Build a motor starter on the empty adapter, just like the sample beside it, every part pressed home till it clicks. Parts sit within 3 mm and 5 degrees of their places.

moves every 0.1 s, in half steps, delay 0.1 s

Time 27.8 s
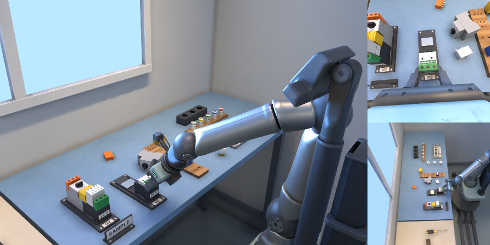C526 R479659466456582538565500576043e588578429

R500500500
hold
hold
R500498500
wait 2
R500498500500500500517
hold
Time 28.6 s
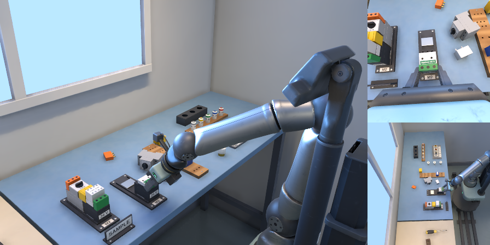C526 R479659466456582537565500576049e588578430

hold
hold
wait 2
R503488498500502500500
R505472497500504500500
R506454506496514497500
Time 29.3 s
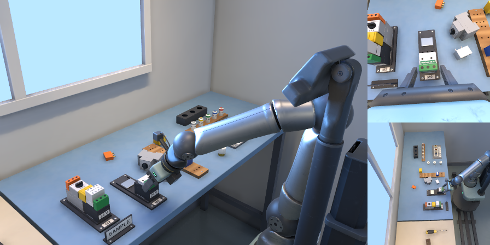C526 R480656466457582538566500575061e590578428

R504444519495526496500
R498456529494532494500
R492472534494536494500
R488484541495538496500
R488492541498538497500
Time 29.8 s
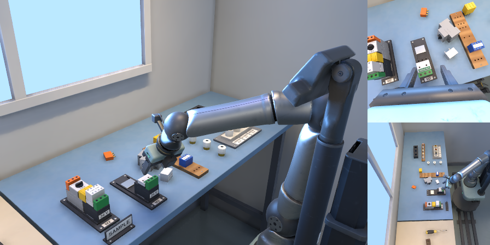C526 R479645472472585544584500554061e582577434

R488498544501538497500
R485502543501538497500
R485506543501538497500
R484510545503536498500
R484512545506536499500
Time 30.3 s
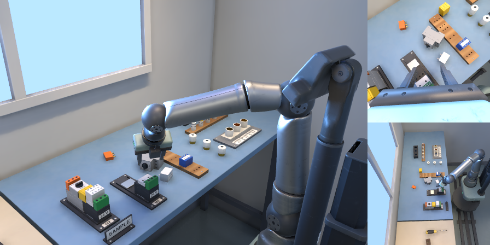C526 R476645484491586551598498521061e568577454

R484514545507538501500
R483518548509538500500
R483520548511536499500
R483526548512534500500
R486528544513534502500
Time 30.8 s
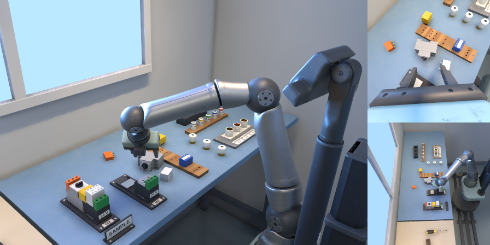C526 R471650498511581557599497485061e551584469

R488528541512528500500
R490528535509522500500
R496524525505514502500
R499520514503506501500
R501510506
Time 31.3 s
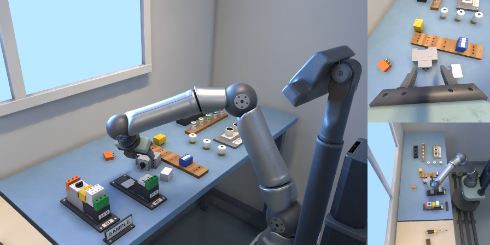C526 R469657507523577560593500464061e542589475

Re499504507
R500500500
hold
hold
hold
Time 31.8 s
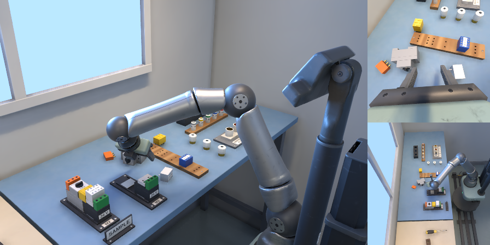C526 R469658507523577560593500464061e542590476

R495492503
R485484506
R468484516
R450490525
R448504526
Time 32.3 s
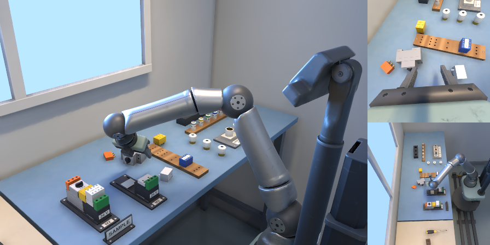C526 R463655510523577560593500464061e537593478

R460512522
R477514515503500501500
R490514510
hold
hold
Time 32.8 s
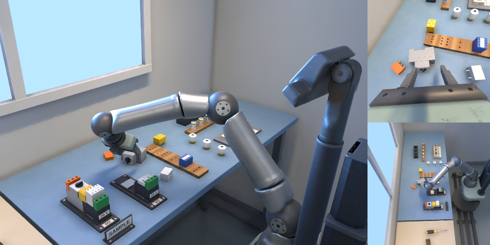C526 R456658515523576560593500464061e531598480

R500500500
hold
hold
R490504506
R480508513498498501500
R481524520
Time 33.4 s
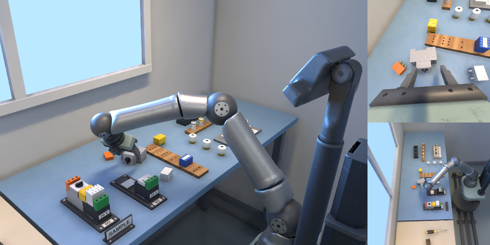C526 R453659516523577560594500465061e529599481

R490538524500498500500
R498546522
R504544516e497512520
R504534511
R502522508
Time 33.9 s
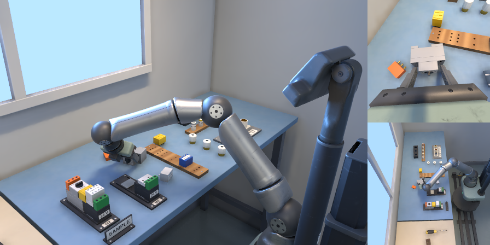C526 R453670521522577560594500465061e528603485

R501510502
hold
hold
R500498500500500500475
hold
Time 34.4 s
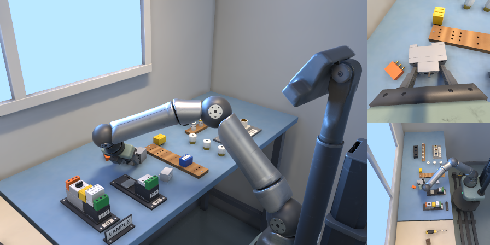C526 R453671522522577560594500465052e527603486

hold
hold
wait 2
R503492496497500502500
R502482492491502505500
R502474483485502510500
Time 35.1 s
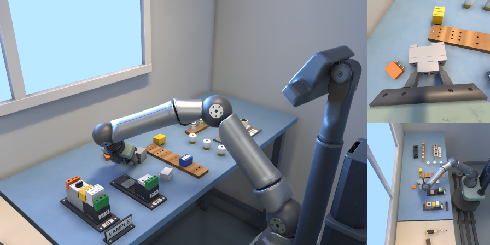C526 R453670521521579558594501465046e529602486

R503470476479502516500
R502468471475504521500
R504470470473506522500
R504472470472506520500
R504472470472504520500
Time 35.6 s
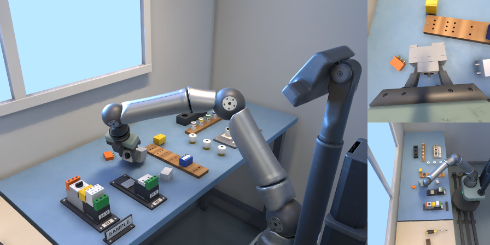C526 R454662513507593536591509460046e540596487

R501474470470504521500
R503474469470506519500
R503478469471506518500
R504478470471506518500
R504476470471506518500e540492514
